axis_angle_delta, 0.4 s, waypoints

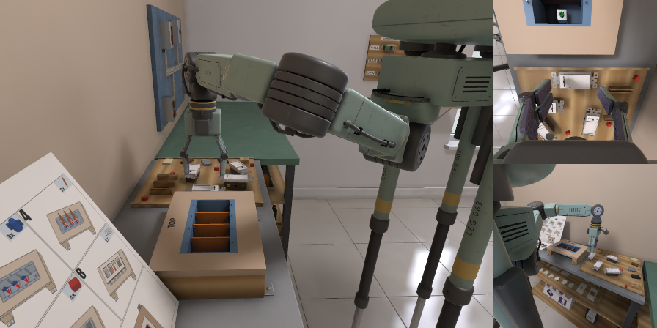R 624 -187 102, 0 1 -100, 98 -18 0, 79. Base. Camera 700 553 405, -23 -90 -37, -97 23 2

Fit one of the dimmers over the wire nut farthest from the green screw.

position: 0.0 0.0 -4.3; rotation: -0.85 -0.34 -0.41 0.4
base: 0.0 0.0 0.0
